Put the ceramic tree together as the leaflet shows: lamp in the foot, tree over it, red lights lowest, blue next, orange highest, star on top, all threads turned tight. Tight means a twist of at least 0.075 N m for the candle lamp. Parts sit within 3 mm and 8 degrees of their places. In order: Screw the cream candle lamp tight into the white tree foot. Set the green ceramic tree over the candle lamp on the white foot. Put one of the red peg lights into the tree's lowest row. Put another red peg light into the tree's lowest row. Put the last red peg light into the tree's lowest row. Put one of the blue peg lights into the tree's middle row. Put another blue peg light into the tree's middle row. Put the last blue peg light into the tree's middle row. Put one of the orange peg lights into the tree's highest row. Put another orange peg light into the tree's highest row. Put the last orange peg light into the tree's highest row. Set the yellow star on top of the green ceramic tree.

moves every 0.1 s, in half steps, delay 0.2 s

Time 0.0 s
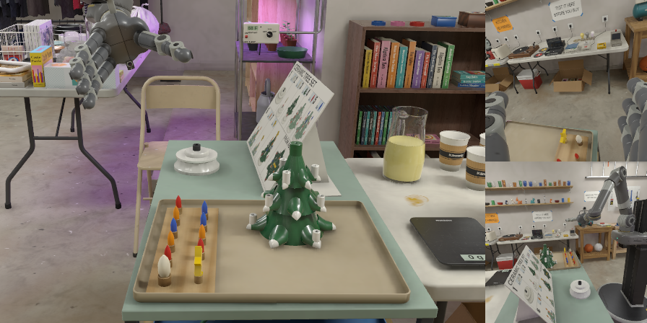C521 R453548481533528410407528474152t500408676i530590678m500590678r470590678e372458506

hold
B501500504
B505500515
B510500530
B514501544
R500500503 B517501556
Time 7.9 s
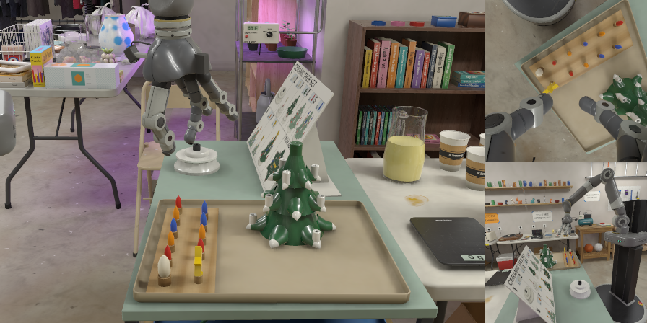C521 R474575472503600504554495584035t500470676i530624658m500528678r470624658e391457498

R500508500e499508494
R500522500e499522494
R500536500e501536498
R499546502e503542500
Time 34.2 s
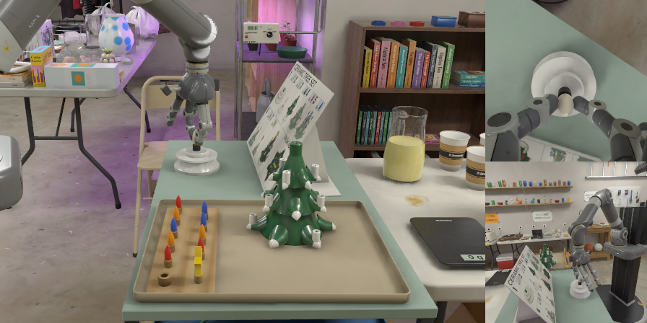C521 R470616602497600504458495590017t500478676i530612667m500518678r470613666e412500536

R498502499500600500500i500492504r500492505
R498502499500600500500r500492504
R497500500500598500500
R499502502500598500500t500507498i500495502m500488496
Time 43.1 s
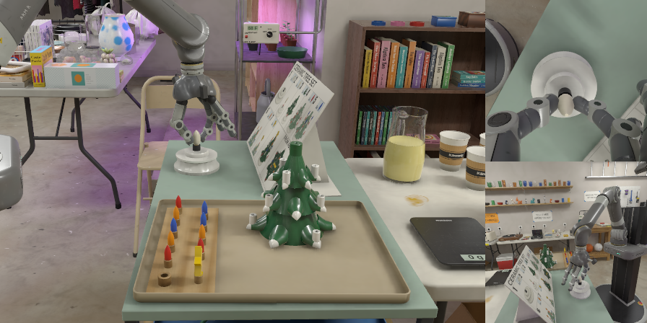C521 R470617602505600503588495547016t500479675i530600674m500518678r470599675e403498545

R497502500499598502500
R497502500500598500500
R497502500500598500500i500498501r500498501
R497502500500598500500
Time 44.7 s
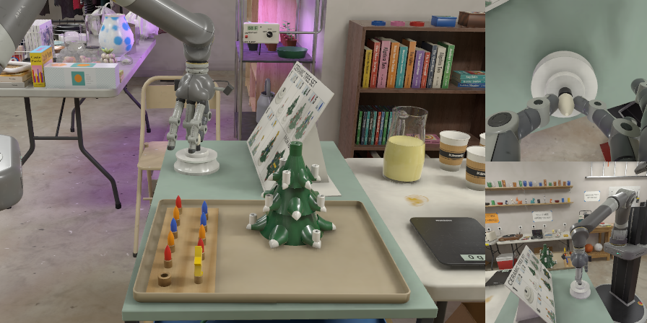C521 R471617602498600496461495408016t500479675i530595677m500518678r470595676e392506566

R499502502502556501500
R500502500500534500500
R501502498500512500500t500507498m500488496
Rt500508498m500486495
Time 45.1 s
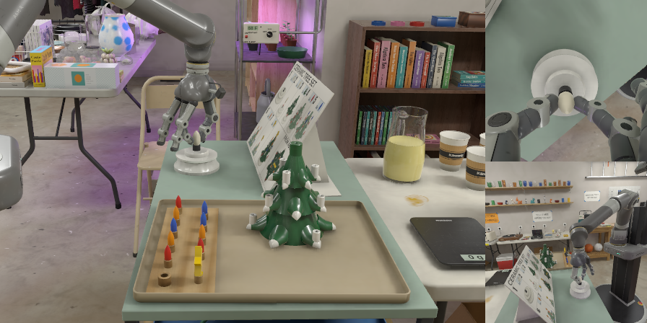C521 R470617602496600497426496433016t500479675i530595677m500518678r470595676e390508569

Rt500509497m500484494
R501502498499502502500t500510496m500483493
R501502498499514502500
R502502497500528500500
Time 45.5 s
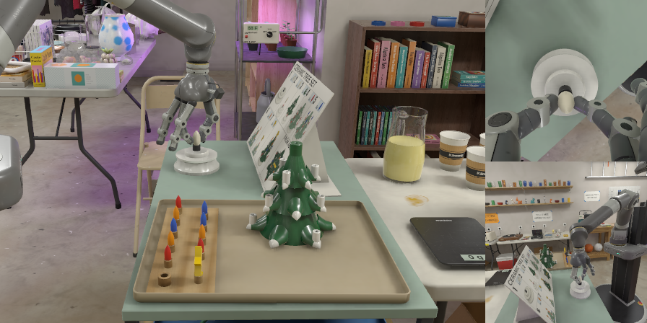C521 R470617602496600497424496435016t500479676i530595677m500518678r470595676e389508570

R502502497500532500500t500509497
R501502496500530500500
R501502496500520500500
hold
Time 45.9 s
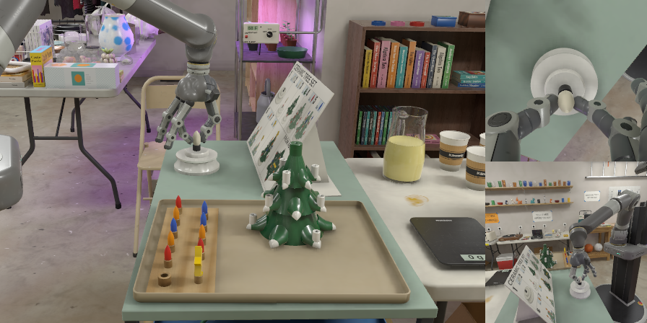C521 R470617603495600498413495451015t500479675i530595677m500518678r470595676e389509571

hold
Rt500512496m500482493
R502502494498502499500t500514495m500478491
R503502492498512499500
R503504492499522502500
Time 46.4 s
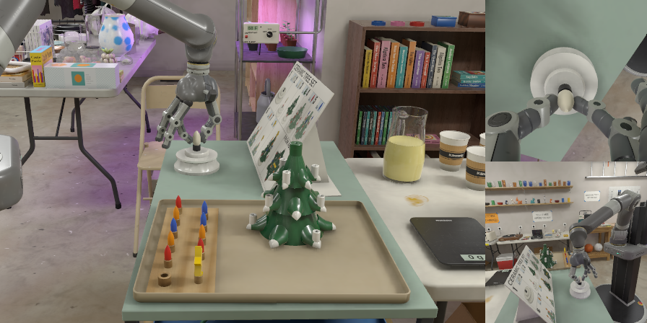C521 R470617603495600499410495457014t500479675i530595677m500517677r470595676e388509571

R502504494499524502500
R502504494500524500500
R500504493500516500500
hold
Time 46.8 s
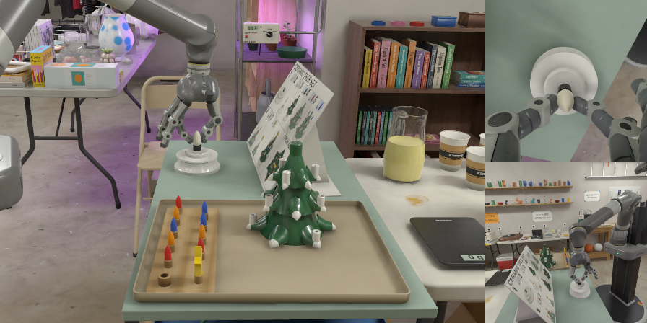C521 R470617603495600499406495467013t500479675i530595677m500516677r470595676e388510573

hold
R500500493t500511496m500484493
R500498493t500504499m500495498
Rt500499500m500501500
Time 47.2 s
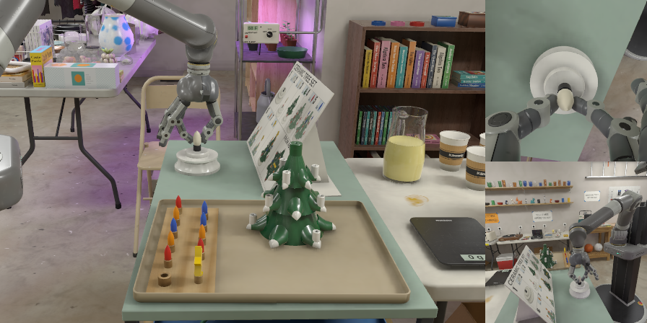C521 R470617603495600500403496475013t500479675i530595677m500516677r470595676e387510573

Rt500498500m500502500
Rt500497500m500503500
R501496496t500496500m500504500
R500480497t500488500i500515492m500513500r500515492
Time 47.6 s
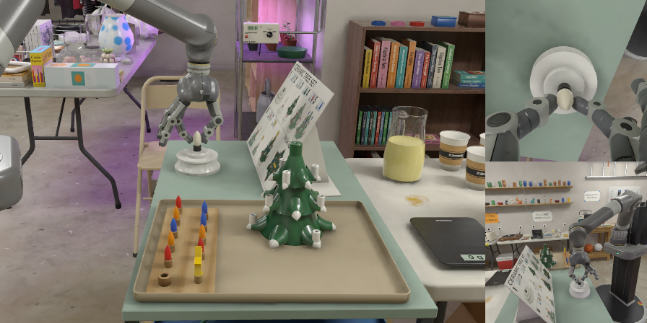C521 R470617602495600500403495476017t500477676i530595677m500518678r470595676e387510573

R500462500t500487499i500520488r500520489
R501444498t500492500i500521487r500520488
R505434493497496500500t500498500i500516489r500516489
R516438474496486499500i500512491r500512491
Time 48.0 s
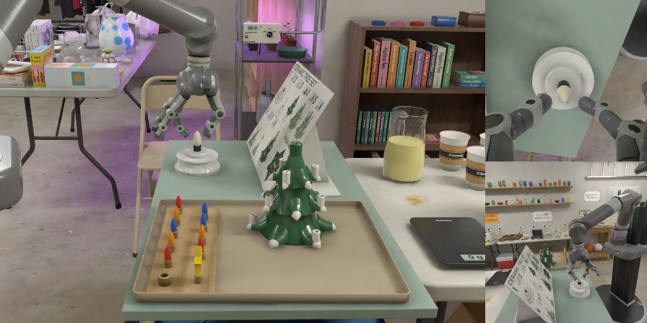C521 R470613602495600499403495476035t500468676i530605671m500527678r470606671e387509572

R529448455494474498500r500508493
R537464440491468499500i500503497
R539476437491466496500i500502498r500503497
R538482439491466496500
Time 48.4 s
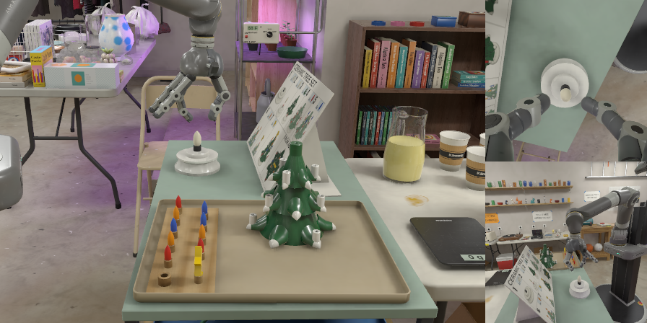C521 R475598595497600495408496462041t500466676i530623659m500531678r470622660e387504566

R538482436491466496500i500504496
R540484435492464494500
R540484435493464493500r500505496
R539482434493466493500i500504496
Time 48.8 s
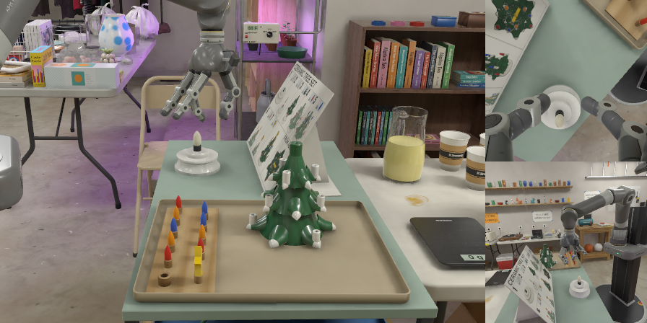C521 R484594580502599489421495439041t500466676i530622659m500531678r470621660e390502561

R536484435493466493500i500503497r500503497
R538484436494466491500
R538484436494466491500
R539482434494466491500
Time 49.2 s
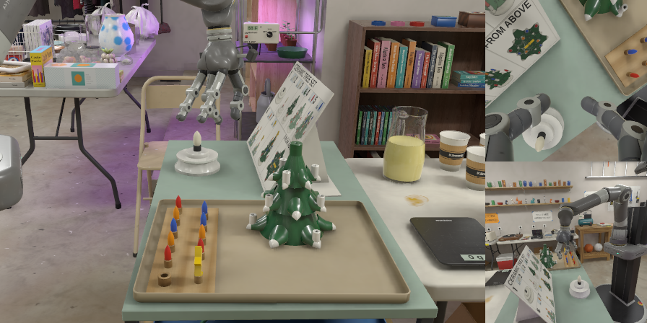C521 R493591566511598486441495420041t500466676i530621660m500531678r470625657e392498555

R539482434496466492500i500503497
R537484433497464490500
R537484433498464489500
R537484433498466489500i500503497
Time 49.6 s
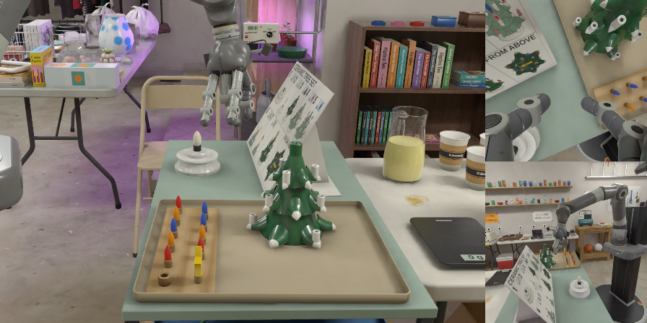C521 R502587551521597487464495407041t500466676i530620661m500531678r470625657e393494547

R539482434498466489500
R539484434500466490500
R538482432500466490500i500503497
R538482432500466490500
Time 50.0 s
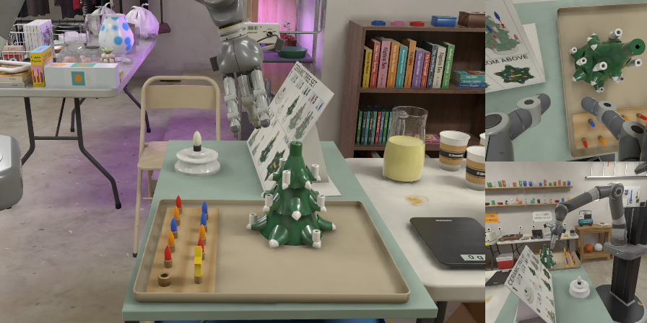C521 R511583537532595493491495401041t500466676i530619662m500531678r470625656e394490537

R540484433502466490500i500506494
R540484433502466490500i500507494
R536486435502466490500
R532490444503470492500i500503497
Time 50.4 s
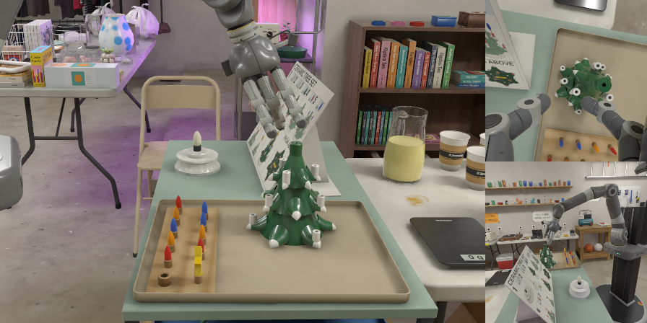C521 R519580524538592501514496401041t500466676i530618663m500531678r470625656e398489527

R529494452503476492500i500503497
R521502463503482495500
R513506475502488497500i500503497
R506504487i500505496
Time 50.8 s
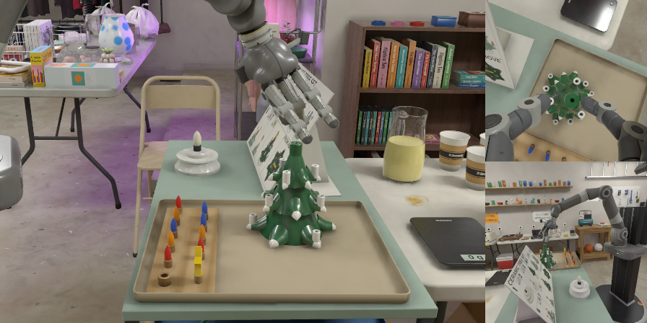C521 R527578511542590513538496408041t500466676i530621661m500531678r470625656e403490518

hold
hold
Ri500501499
R500504500
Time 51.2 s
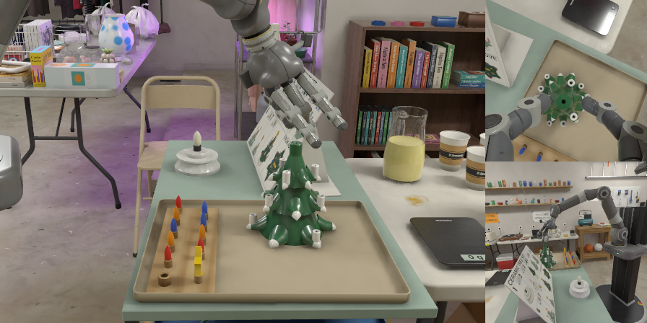C521 R529578508542589515541496409041t500466676i530624658m500531678r470625656e406491516

R499516502
R498528503
R497538500
R498542499
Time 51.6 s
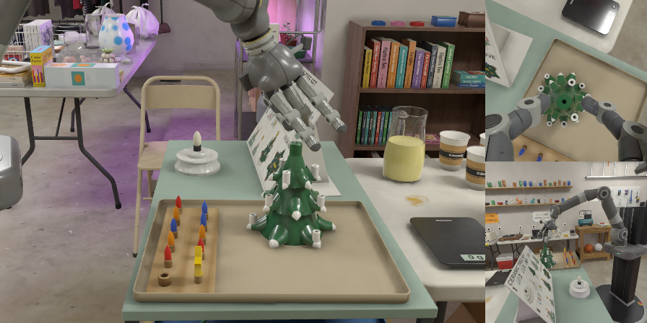C521 R529581509542589515541496409041t500466676i530625657m500531678r470625656e406491516

R500536500
R500528500
R498514499
hold
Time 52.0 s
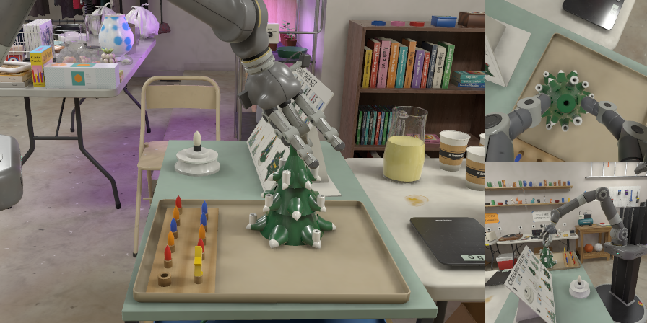C521 R528588509542589515541496409041t500466676i530625657m500531678r470625656e408492516

hold
R499500502
hold
hold
Rt500505500m500496500
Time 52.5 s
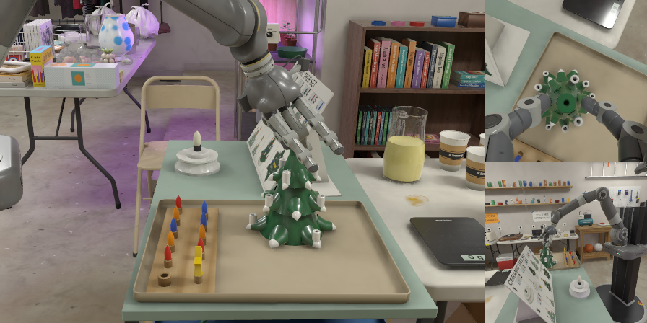C521 R528590509543589515541496409041t500466676i530625657m500531678r470625656e409492516

hold
hold
Rt500505500m500496500
Rt500504500m500496500
Rt500504500
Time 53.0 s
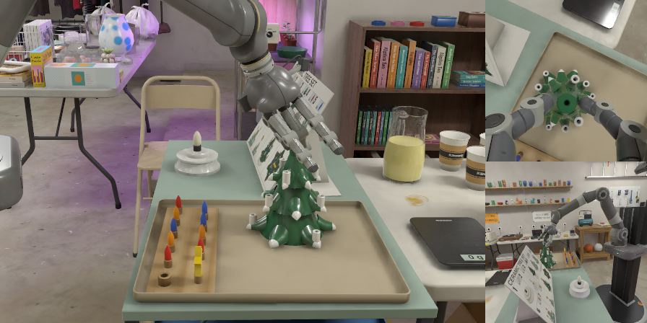C521 R528590509543589515541496409033t500471676i530625657m500527678r470625656e408492516

Rt500504500m500496500
Rt500504500m500496500
Rt500504500m500496500
Rt500499500m500496500
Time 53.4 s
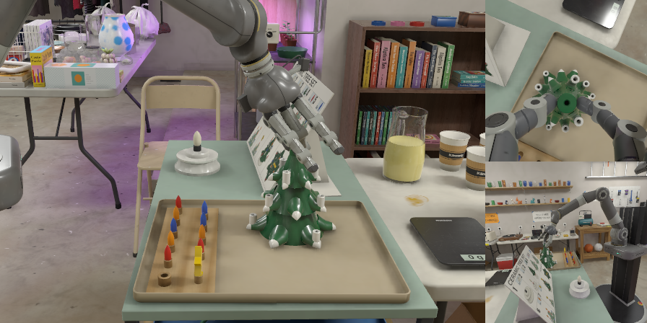C521 R528590509543589515541496409024t500475676i530625657m500523678r470625656e408492516

Rt500502499m500496499r500499501
Rt500507497i500495504m500489496r500494506
Rt500512495i500493506m500483493r500493506
Rt500512496i500493506m500483493r500493506
R500494500t500512496i500492506r500492506
R500482500i500492506m500483494r500492506
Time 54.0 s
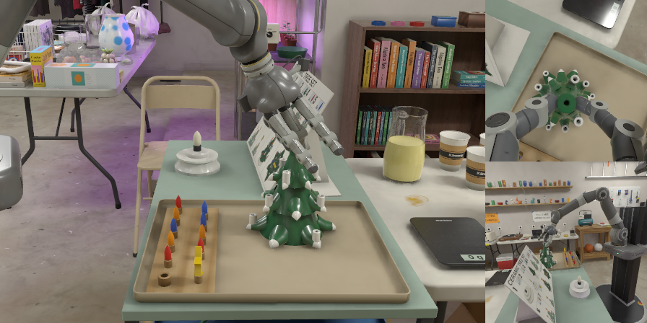C521 R528590509543589515541496409020t500477675i530621660m500520677r470621660e409492516

R496468502i500492506r500492506
R487456505i500492505r500492505
R471450514i500492505m500482493r500492505
R457454523500502500500i500493504r500493504
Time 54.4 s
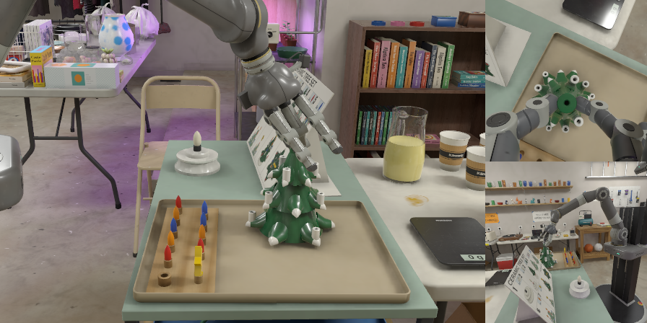C521 R528588509542589515541496409019t500478675i530612667m500520677r470612667e407492516

R443460533i500492504r500492504
R433466543500502500500
R432466555500504500500i500494503r500494503
R438466567500506500500i500494503r500494503
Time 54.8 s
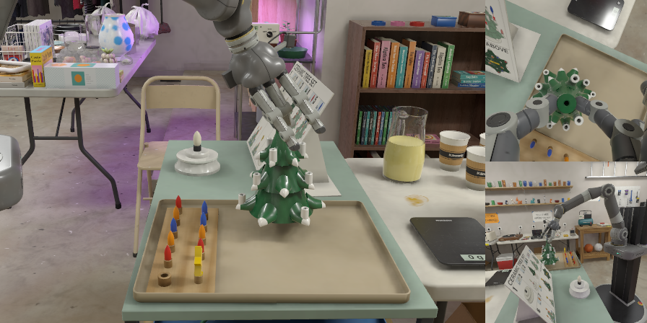C521 R519579514543589515540496409019t500478675i530603672m500520678r470603672e396486516

R446466574499504502500
R450466578499504502500
R454464580499504502500
R454464583502504501500
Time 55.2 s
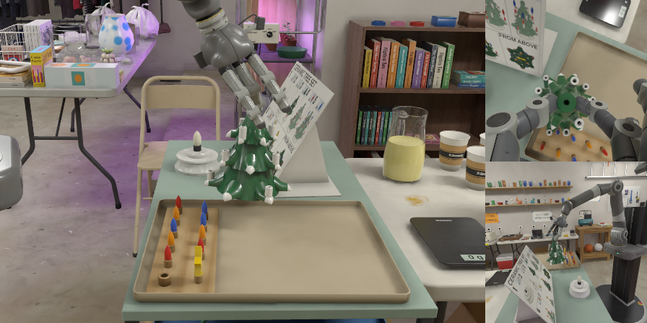C521 R505572528544589513537496407019t500478675i530596676m500520678r470596676e380481515

R456466584502504501500
R459466583499504502500
R460464585499504502500
R460466585500504500500
